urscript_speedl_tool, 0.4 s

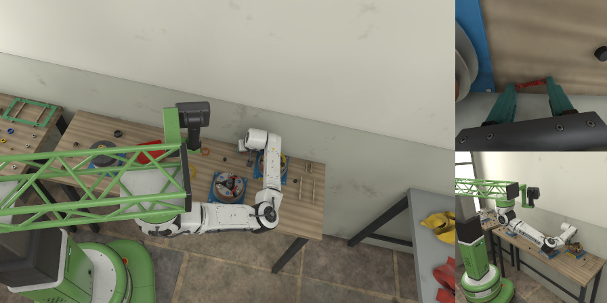R 210 1297 840, -4 93 35, -99 0 -12, 50. Base. Camera 1313, 8 84 54, 100 -10 0

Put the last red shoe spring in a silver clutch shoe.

speedl(in_tool([0.010, 0.035, -0.098, -0.13, 0.10, -0.41]), a=5)
rq_move(132)
set_base([0.000, 0.000, 0.000])
